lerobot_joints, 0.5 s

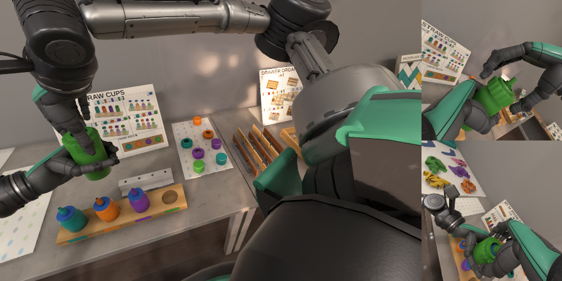R joints 113 45 -92 124 76 -77 73, 414 -46 389, 1 5 -100, 98 18 1, 67, tips 15 5 125, 21 87 126, 4 87 126, -13 88 122, -27 88 109. L joints 49 39 -61 102 131 -37 15, 393 -80 334, -58 -81 -11, -81 58 2, 11, tips 15 -27 122, 21 -59 123, 4 -48 121, -12 -54 120, -28 -67 108. Torso joints 389. Base. Head -44 42. Camera 66 -58 613, 52 -52 -68, -70 -72 1
{"right_j1.pos": 113.0, "right_j2.pos": 44.8, "right_j3.pos": -92.2, "right_j4.pos": 124.1, "right_j5.pos": 75.5, "right_j6.pos": -77.1, "right_j7.pos": 73.1, "right_grip.pos": 70, "right_thumb_x.pos": 15.3, "right_thumb_y.pos": 5.4, "right_thumb_z.pos": 124.6, "right_index_x.pos": 20.9, "right_index_y.pos": 87.3, "right_index_z.pos": 125.5, "right_middle_x.pos": 3.6, "right_middle_y.pos": 87.1, "right_middle_z.pos": 125.7, "right_ring_x.pos": -12.5, "right_ring_y.pos": 87.6, "right_ring_z.pos": 121.8, "right_little_x.pos": -27.2, "right_little_y.pos": 87.7, "right_little_z.pos": 109.2, "left_j1.pos": 49.1, "left_j2.pos": 39.4, "left_j3.pos": -60.7, "left_j4.pos": 102.4, "left_j5.pos": 131.5, "left_j6.pos": -37.5, "left_j7.pos": 15.4, "left_grip.pos": 12, "left_thumb_x.pos": 15.4, "left_thumb_y.pos": -27.2, "left_thumb_z.pos": 122.4, "left_index_x.pos": 20.9, "left_index_y.pos": -59.4, "left_index_z.pos": 123.3, "left_middle_x.pos": 4.2, "left_middle_y.pos": -47.7, "left_middle_z.pos": 121.5, "left_ring_x.pos": -12.4, "left_ring_y.pos": -53.6, "left_ring_z.pos": 120.5, "left_little_x.pos": -27.8, "left_little_y.pos": -66.9, "left_little_z.pos": 108.4, "t1.pos": 389.0, "forward.pos": 0.0, "left.pos": 0.0, "turn_left.pos": 0.0, "pan.pos": -44.3, "tilt.pos": 42.5}

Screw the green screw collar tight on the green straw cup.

{"right_j1.pos": 101.0, "right_j2.pos": 53.0, "right_j3.pos": -83.6, "right_j4.pos": 114.2, "right_j5.pos": 106.2, "right_j6.pos": -60.6, "right_j7.pos": -5.0, "right_grip.pos": 69, "right_thumb_x.pos": 15.3, "right_thumb_y.pos": 5.5, "right_thumb_z.pos": 124.5, "right_index_x.pos": 20.9, "right_index_y.pos": 87.6, "right_index_z.pos": 125.5, "right_middle_x.pos": 3.6, "right_middle_y.pos": 87.4, "right_middle_z.pos": 125.7, "right_ring_x.pos": -12.5, "right_ring_y.pos": 88.2, "right_ring_z.pos": 121.7, "right_little_x.pos": -27.2, "right_little_y.pos": 88.7, "right_little_z.pos": 109.2, "left_j1.pos": 52.6, "left_j2.pos": 31.2, "left_j3.pos": -59.2, "left_j4.pos": 88.5, "left_j5.pos": 137.3, "left_j6.pos": -59.8, "left_j7.pos": 8.6, "left_grip.pos": 0, "left_thumb_x.pos": 15.9, "left_thumb_y.pos": -51.3, "left_thumb_z.pos": 115.4, "left_index_x.pos": 20.5, "left_index_y.pos": -49.9, "left_index_z.pos": 120.8, "left_middle_x.pos": 4.4, "left_middle_y.pos": -46.3, "left_middle_z.pos": 120.9, "left_ring_x.pos": -12.0, "left_ring_y.pos": -50.3, "left_ring_z.pos": 119.3, "left_little_x.pos": -26.2, "left_little_y.pos": -64.2, "left_little_z.pos": 107.6, "t1.pos": 388.1, "forward.pos": 0.1, "left.pos": 0.0, "turn_left.pos": 0.0, "pan.pos": -44.2, "tilt.pos": 42.5}
